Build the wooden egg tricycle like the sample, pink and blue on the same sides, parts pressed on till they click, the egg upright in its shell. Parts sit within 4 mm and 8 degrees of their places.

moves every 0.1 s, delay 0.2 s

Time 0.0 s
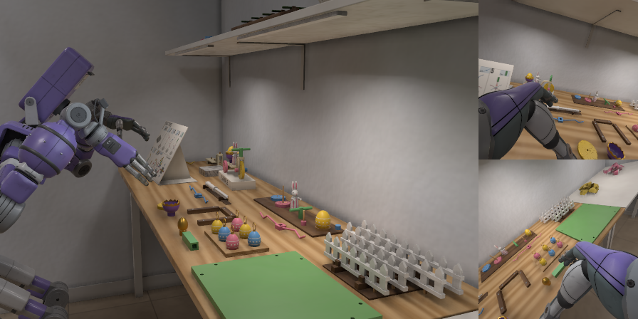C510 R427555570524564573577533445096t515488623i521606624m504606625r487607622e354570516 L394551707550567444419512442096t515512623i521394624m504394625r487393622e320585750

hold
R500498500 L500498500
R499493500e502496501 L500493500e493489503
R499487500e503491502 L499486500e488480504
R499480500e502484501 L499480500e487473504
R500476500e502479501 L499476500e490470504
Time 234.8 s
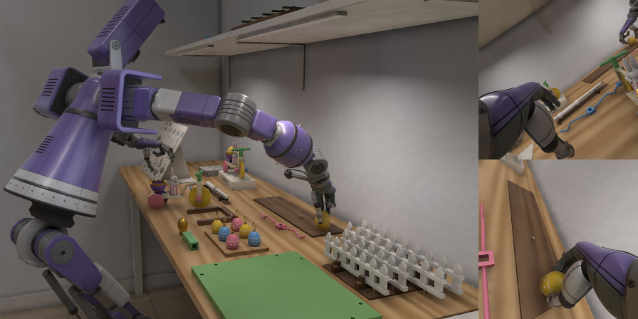C510 R566601598510599496542500591042t515517625i524573626m506575625r490540566e497517546 L419580719541591508411542481075t515499624i524408625m507408625r490460566e309517708

Ri499495499m500494499r500500497
Rr500500497
Ri499495499r500500497
Rr500500497
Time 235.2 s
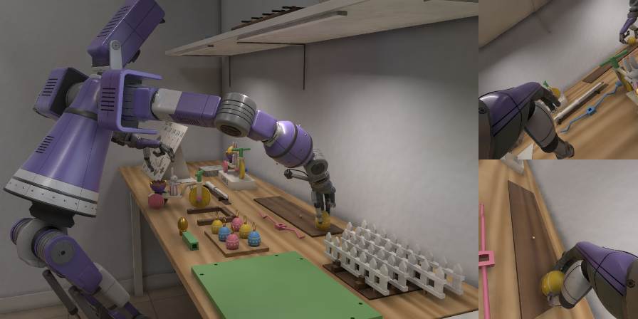C510 R566601598510599496542500591039t515520624i524573625m506574625r490540563e497517546 L419580719541591508411542481075t515499624i524408625m507408625r490460566e309517708

hold
R500498500r500501497
R500494500
R500488500
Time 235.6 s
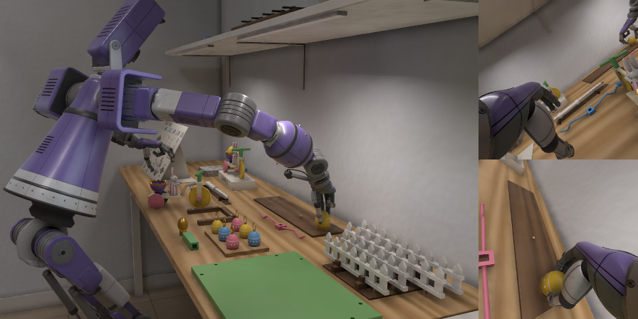C510 R566601598510599496542500591039t515519624i523573625m506574625r490541559e497517546 L419580719541591508411542481075t515499624i524408625m507408625r490460566e309517708

R500482500t500510499r500501498
R499471500
R498460501
R496450502500499500500
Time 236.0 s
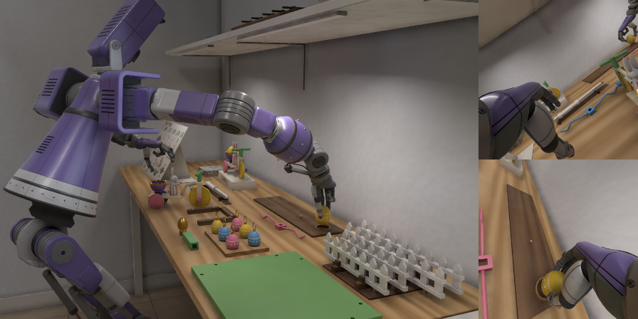C510 R566596598510599496542500591039t515519624i523573625m506574625r490542556e496515544 L419580719541591508411542481075t515499624i524408625m507408625r490460566e309517708

R495442503
R492442504500498501500
R488441507500497501500
R479450512499495500500
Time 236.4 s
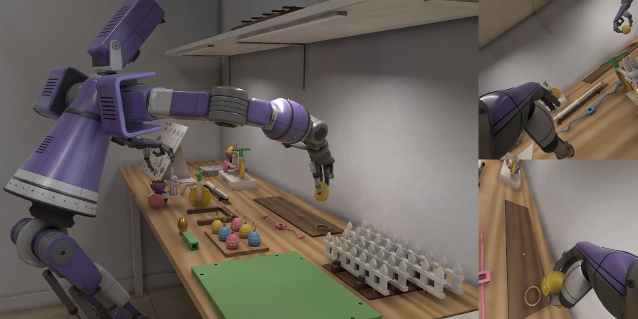C510 R564575599510599496541500591039t515519624i523572625m506574625r490542556e493511538 L419580719541591508411542481075t515499624i524408625m507408625r490460566e309517708

R467459518500493500500
R456473524500491500500
R450487527500490501500
R448496528500489501500
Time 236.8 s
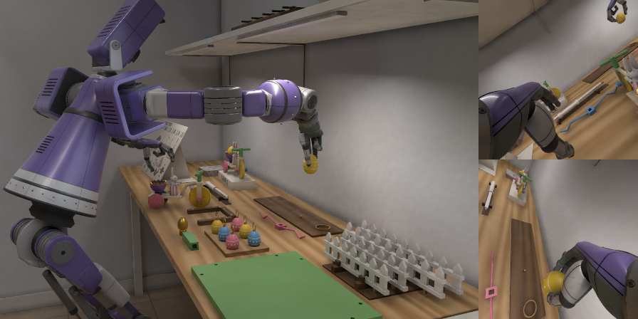C510 R553555604510599497534500594039t515519624i523572625m506574625r490542556e489510533 L419580719541591508411542481075t515499624i524408625m507408625r490460566e309517708

R447500529500488501500
R448500528500489501500
R446500529500489501500
R447500529501489501500
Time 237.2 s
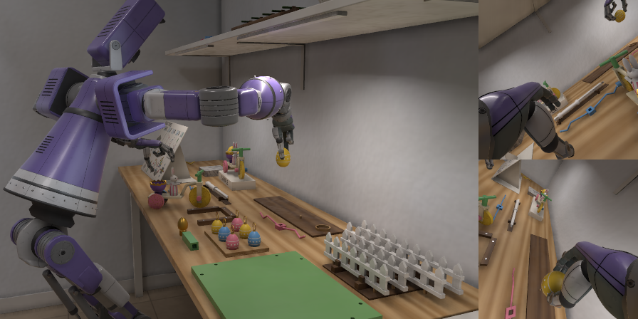C510 R532553616511599498519500598039t515519624i523572625m506574625r490542556e487510530 L419580719541591508411542481075t515499624i524408625m507408625r490460566e309517708

R447500529501488501500
R447501528500488501500
R447500528500489500500e511491516 Le500500501
R447500529500489500500e514488520
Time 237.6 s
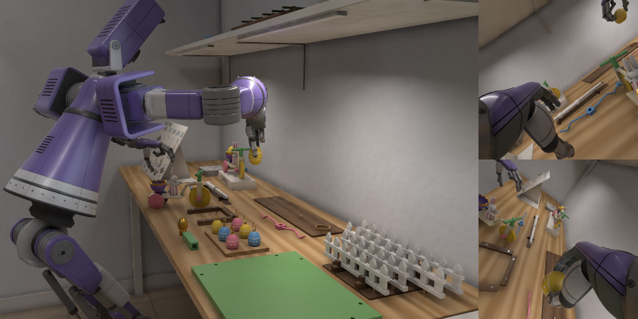C510 R510553628510599500503500600039t515519624i523572625m506574625r490542556e488510532 L419580719541591508411542481075t515499624i524408625m507408625r490460566e309517708

R448499529501489500500e516486525
R447501528500489501500e515487530
R446500528500489501500e516483536
R447500528500489501500e516481543
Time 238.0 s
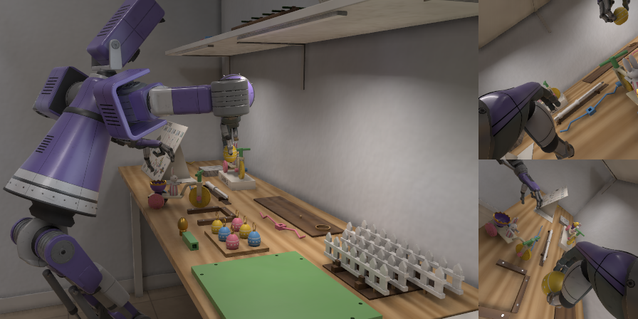C510 R486553641511599501486500599039t515519624i523572625m506574625r490542556e496504543 L419580719541591508411542481075t515499624i524408625m507408625r490460566e310517708

R447500529501488501500
R448499529501488500500
R447500528500489500500
R447500528501489501500e504485560
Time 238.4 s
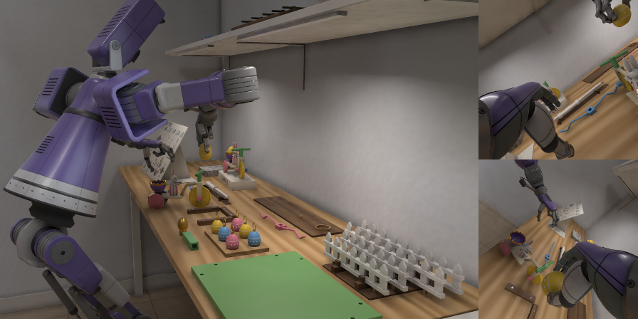C510 R464554653510599503470500595039t515519624i523572625m506574625r490542556e502497563 L419580719541591508411542481075t515499624i524408625m507408625r490460566e309518708

R448500528501489501500
R448500528501489500500
R447500529500489500500
R451509527500490501500e485498561
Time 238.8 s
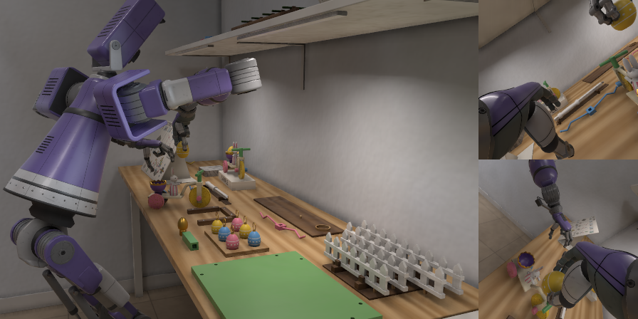C510 R445553663509599504457500590039t515519624i523572625m506574625r490542556e503492582 L419580719541591508411542481075t515499624i524408625m507408625r490460566e309518708

R457524523501491501500
R469538517501493500500
R481546510501496500500
R491545505500498500500
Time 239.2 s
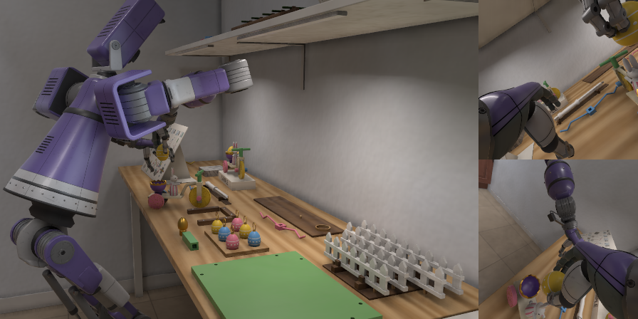C510 R426560674508599506445500584039t515519624i523572625m506574625r490542556e497492608 L419580719541591508411542481075t515499624i524408625m507408625r490460566e309517708

R497536501
R500521500
R500511499
hold
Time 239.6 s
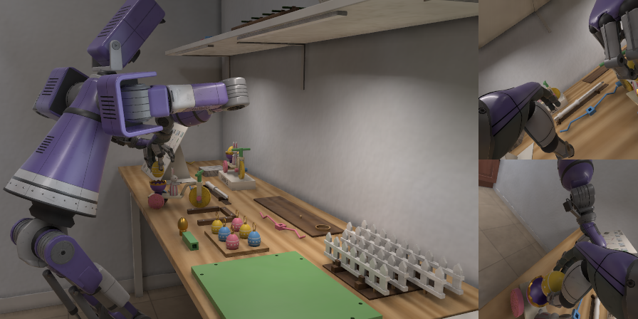C510 R422577676508599506443500582039t515519624i523572625m506574625r490542556e495507617 L419580719541591508411542481075t515499624i524408625m507408625r490460566e309518708

hold
hold
R501507499501499501500
R500514498
R500517498e499514500
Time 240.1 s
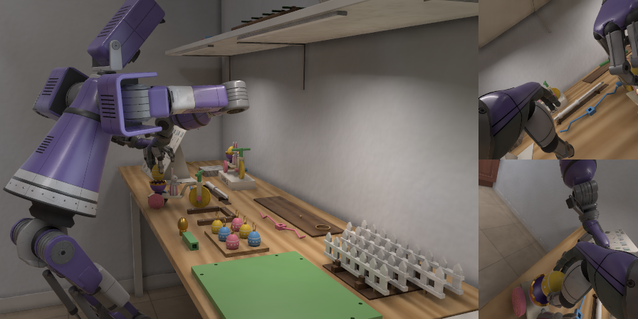C510 R422577676508599506443500582039t515519624i523572625m506574625r490542556e495508617 L419580719541591508411542481075t515499624i524408625m507408625r490460566e309517708

R500515499e499510501
R500512500e499508501
R500509500e499506501
hold
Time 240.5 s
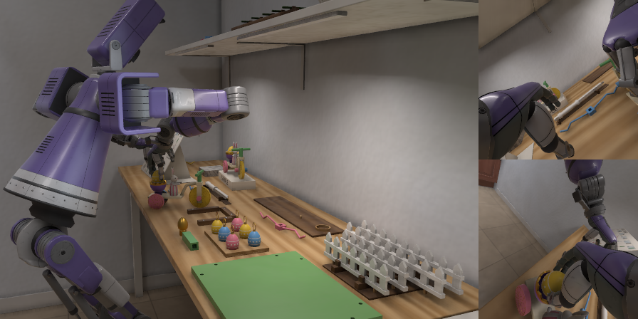C510 R422584675508599507442499582039t515519624i523572625m506574625r490542556e495513617 L419580719541591508411542481075t515499624i524408625m507408625r490460566e309517708

hold
R500500500
hold
Rt501507499i500497500m500496499r500501500
Rt500503500i500499500m500499500r500501500
Rt500499500i500501500m500501500r500499500
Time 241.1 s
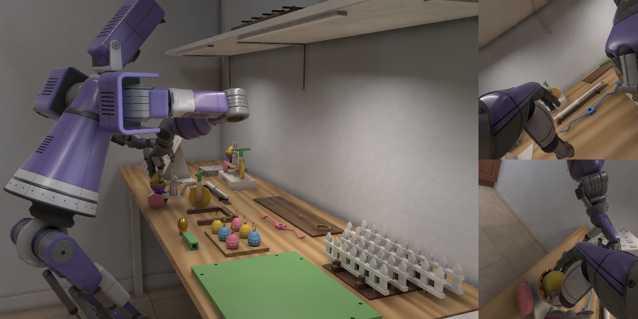C510 R422586675508599507442499582039t515519624i523572625m506574625r490542556e495514617 L419580719541591508411542481075t515499624i524408625m507408625r490460566e309517708

Rt500499500m500501500r500499500
Rt500498500i500502500m500502500
Rt500497500i500504500m500503500
Rt500496500i500505500m500504500r500499505
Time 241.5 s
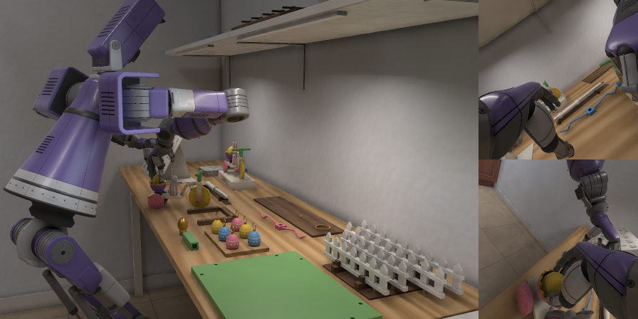C510 R422586675507599507442499582041t515518625i524573625m506575625r490542556e495514617 L419580719541591508411542481075t515499624i524408625m507408625r490460566e309517708

Ri500504500r500498506
Rr500498506
Rr500500505
Ri500501500r500500504
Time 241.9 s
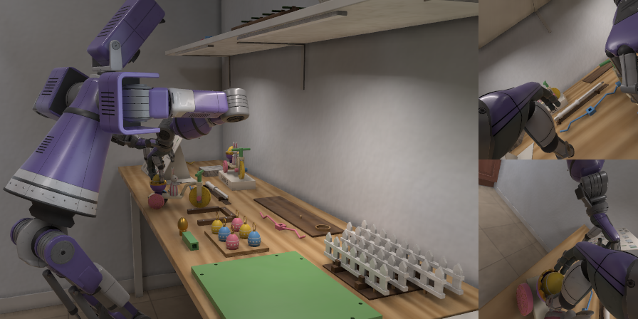C510 R422586675508599507442499582050t515514625i524578625m506579625r490540561e495514617 L419580719541591508411542481075t515499624i524408625m507408625r490460566e309517708

R500499500
hold
R500498500r500500501
R500497500
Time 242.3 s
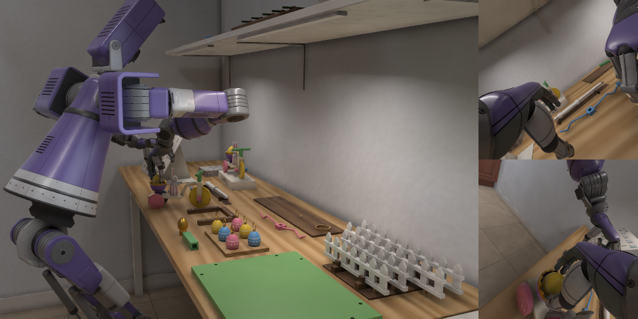C510 R422585675508599507442499582051t515514625i524579625m506579625r490540565e495514617 L419580719541591508411542481075t515499624i524408625m507408625r490460566e309517708

hold
hold
hold
hold
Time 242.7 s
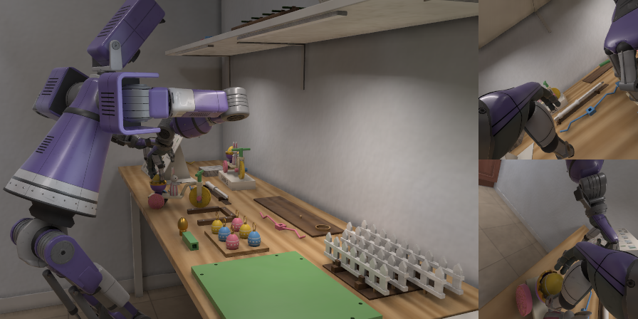C510 R422584675508599507442499582051t515514625i524579625m506579625r490540566e495514617 L419580719541591508411542481075t515499624i524408625m507408625r490460566e309517708

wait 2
R500491500
R500480500
R500468500
R500460500
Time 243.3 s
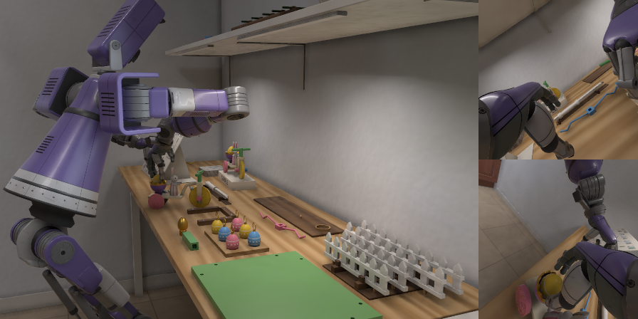C510 R422582675507599507442499582051t515514625i524579625m506579625r490540566e495513617 L419580719541591508411542481075t515499624i524408625m507408625r490460566e309517708

R501452500e500459493
R501449499e498456491
R500445500e495455489
R500445500
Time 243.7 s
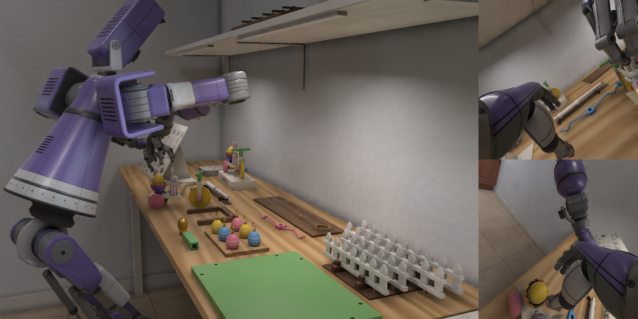C510 R422565675508599507442499582051t515514625i524579625m506579625r490540566e496501615 L419580719541591508411542481075t515499624i524408625m507408625r490460566e309518708

R500449500
R500455500
R500463500
R500473500
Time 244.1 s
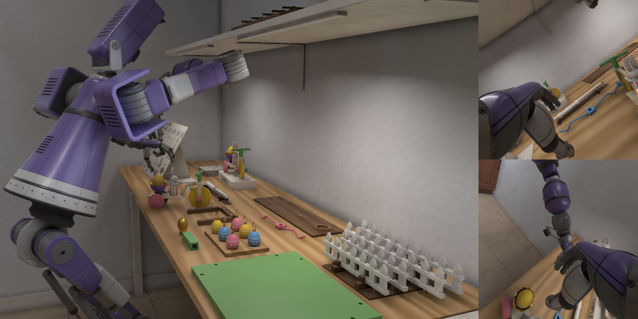C510 R422544675508599507442499582051t515514625i524579625m506579625r490540566e494484610 L419580719541591508411542481075t515499624i524408625m507408625r490460566e309517708

R500487500
hold
hold
hold
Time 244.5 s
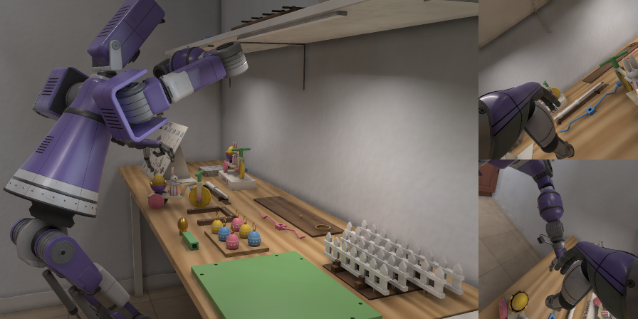C510 R422534675507599507442499582051t515514625i524579625m506579625r490540566e493479607 L419580719541591508411542481075t515499624i524408625m507408625r490460566e309517708

R500500500
R500505500t500498500i500502500m500502500
R500515500e500503503
R500529500
R500540501501500500500
R500548501
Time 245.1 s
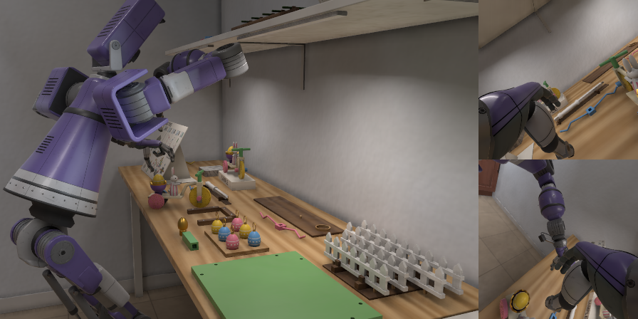C510 R422538675508599507442499582054t515513625i524581625m506581625r490540566e493480607 L419580719541591508411542481075t515499624i524408625m507408625r490460566e309517708

R500551500502500500500
R500553500e504538512
R500554500e504541510
R500551500501500500500e503542507
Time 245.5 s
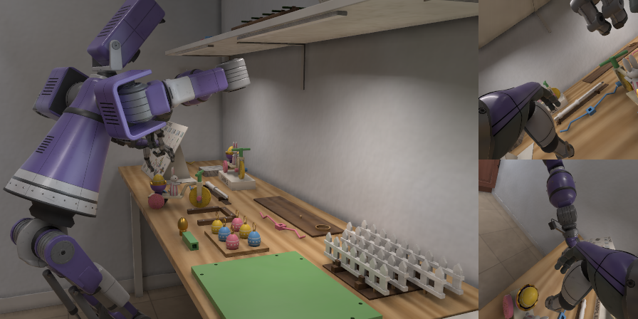C510 R422558675508599508442497582054t515512625i524581625m506581625r490540566e495491612 L419580719541591508411542481075t515499624i524408625m507408625r490460566e309517708

R500548500e502542504
R500540500e501534502
R500529500501500500500e500525500
R500518500e499516500
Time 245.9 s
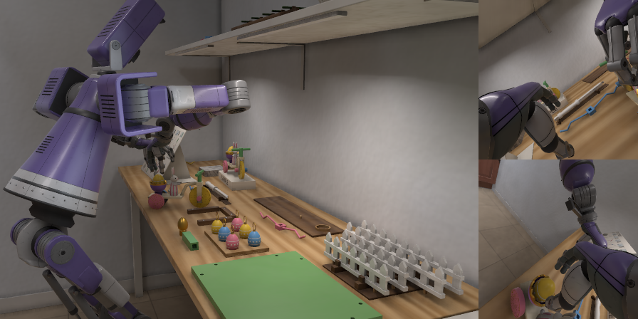C510 R422579675507599509442497582054t515512625i524581625m506581625r490540566e496508615 L419580719541591508411542481075t515499624i524408625m507408625r490460566e309517708

R500508500
hold
hold
hold
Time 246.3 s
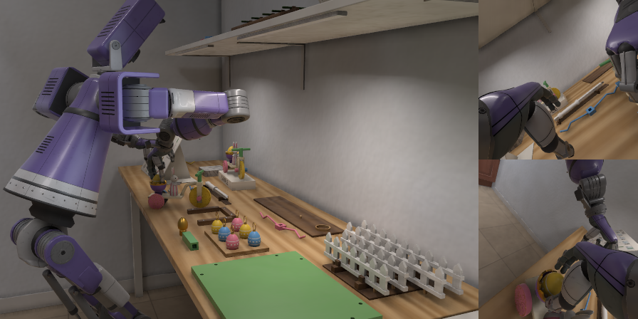C510 R422585675507599510442496582054t515512625i524581625m506581625r490540566e496515616 L419580719541591508411542481075t515499624i524408625m507408625r490460566e309517708

Rt500505500i500495500m500495500
hold
Rt500505500i500495500m500495500
Rt500504500i500495500m500495500
Rt500504500i500495500m500495500
Rt500504500i500496500m500495500
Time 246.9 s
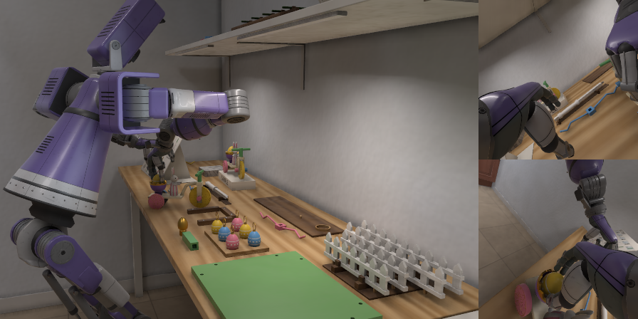C510 R422585675507599510442496582045t515517625i524576625m506576625r490540566e496515616 L419580719541591508411542481075t515499624i524408625m507408625r490460566e309517708

Rt500505500i500496500m500495500
Rt500500499i500496500m500500499
Rt500502499i499500500m500499499
Rt500507499i500499500m500497499r500500499
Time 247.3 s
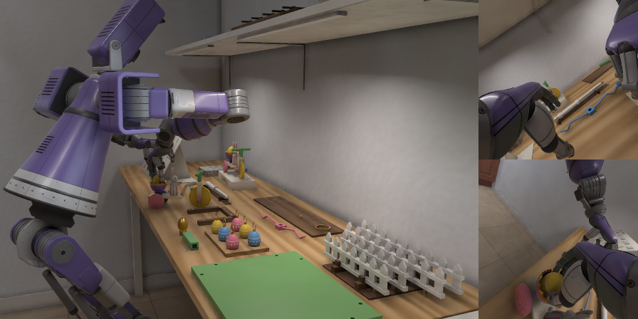C510 R422585675507599510442496582037t515520625i524572625m506572626r490540566e496515616 L419580719541591508411542481075t515499624i524408625m507408625r490460566e309517708

Rt501510499i500498500m500496500r500500497
Rt501507499
Ri499497499m500496499r500500497
Rr500500497
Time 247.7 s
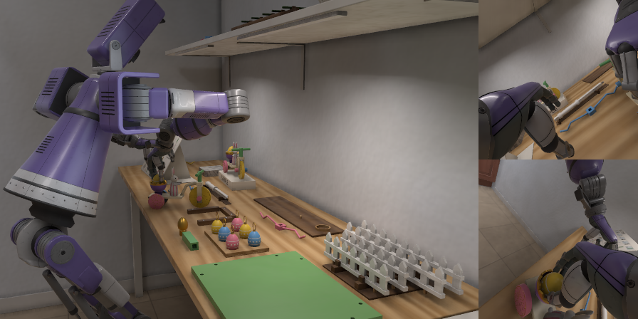C510 R422585675507599510442496582036t515521624i524572626m506572625r490540565e496515616 L419580719541591508411542481075t515499624i524408625m507408625r490460566e309517708

Rt500506499r500500497
Rt500507499r500500497
Rr500501498
hold
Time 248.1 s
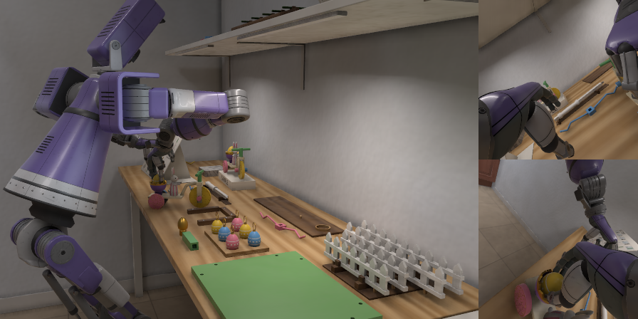C510 R422585675507599510442496582036t515520624i523571625m506571625r490540561e496515616 L419580719541591508411542481075t515499624i524408625m507408625r490460566e309517708

R500499500499500501500r500501499
R500498501498500501500m500496499r500501499
R500498501497500502500t500508499
R499500500r500501499
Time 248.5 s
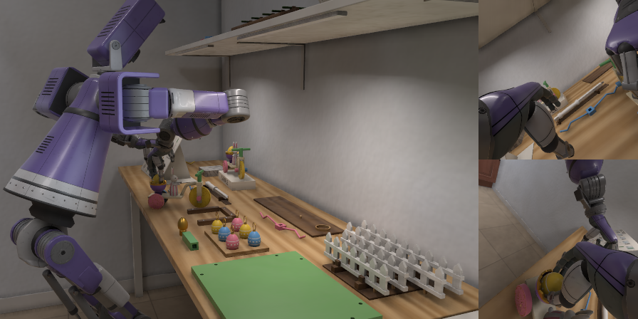C510 R422585675507599509442497582036t515521624i523571625m506571625r490542558e496514616 L419580719541591508411542481075t515499624i524408625m507408625r490460566e309517708

R500502500498501501500i500497500
Rr499501499
R500501500500500500500i500496499m500495499
Rt500508499r500500499
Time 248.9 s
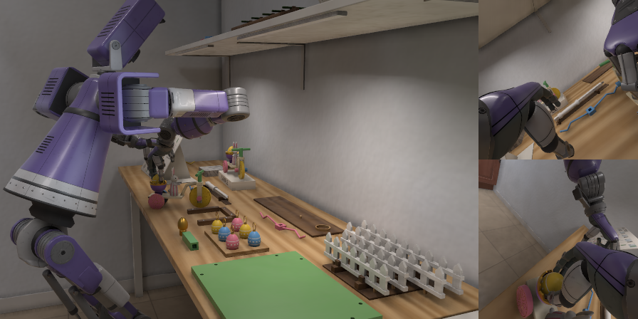C510 R422585675505600506443498582036t515521624i524571625m506571625r490542557e496514616 L419580719541591508411542481075t515499624i524408625m507408625r490460566e309517708

Rr500500499
R500501500
hold
hold
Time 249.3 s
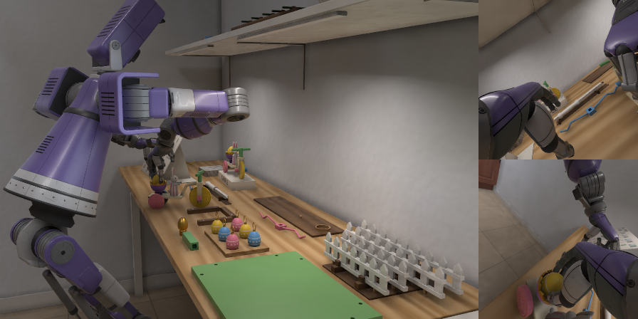C510 R422585675505600506443498582035t515520624i524570625m506571625r490543556e496514616 L419580719541591508411542481075t515499624i524408625m507408625r490460566e309517708

Rm500496499
Rt500504500i500499500m500498500
R500500500t500499500i500501500m500501500
hold
Rt500499500i500502500m500502500
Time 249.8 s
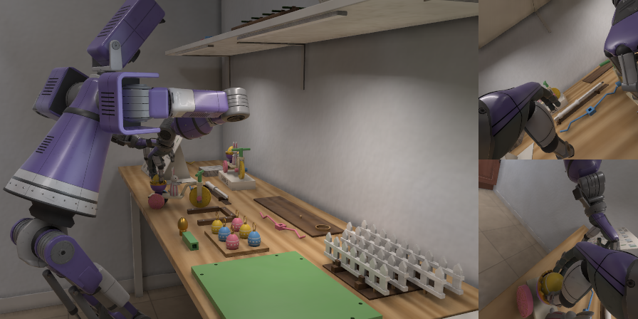C510 R422585675505600506443498582036t515520625i524570625m506571625r490543556e496514616 L419580719541591508411542481075t515499624i524408625m507408625r490460566e309517708

Rt500498500i500502500m500502500
R500499500t500497500i500504500m500503500
R500491500t500495500i500506500m500507500r500498504
R500482500t500497500r500499505
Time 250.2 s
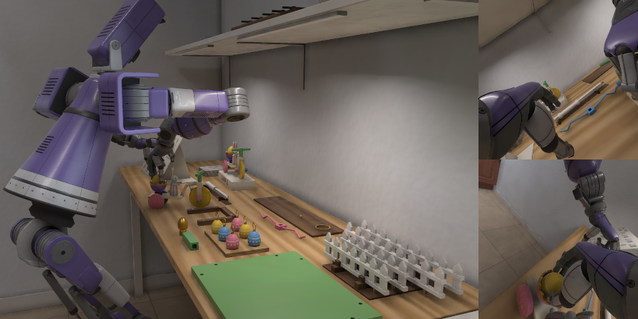C510 R422585675505600506443498582041t515518625i524573625m506573626r490543556e496514616 L419580719541591508411542481075t515499624i524408625m507408625r490460566e309517708

R500474500r500499505
R501469500m500501500r500499505e500471498
R501461500r500499505
R500456500
